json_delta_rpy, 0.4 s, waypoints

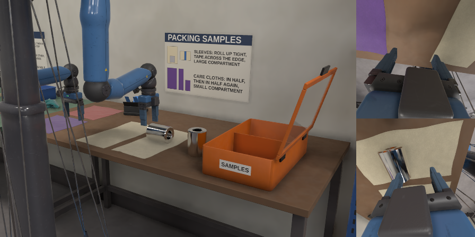R 366 -209 114, 0 -2 -100, -100 0 0, 73. L 280 199 92, 0 0 -100, 0 -100 0, 94. Base. Camera -868 -1178 560, 80 53 -27, 55 -83 0

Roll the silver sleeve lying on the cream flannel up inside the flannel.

{"right": {"position": {"x": -88.6, "y": 1.2, "z": -34.3}, "rotation": {"roll": 1.2, "pitch": -0.1, "yaw": 0.0}, "grip": 0.61}, "left": {"position": {"x": -0.5, "y": -0.1, "z": 0.3}}, "base": {"forward": -0.1, "left": 0.1, "turn_left": 0.0}}
